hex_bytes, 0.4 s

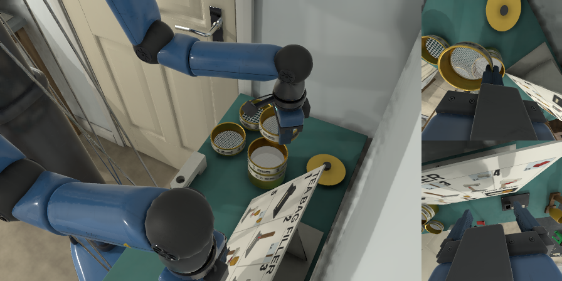R -64 574 169, 0 100 0, -50 0 -86, 94. L 120 669 535, 0 100 0, 8 0 -100, 4. Base. Camera 826, -7 78 62, 100 9 0

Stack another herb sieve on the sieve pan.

8008008008008008000006709D6867800800800FFF800800800
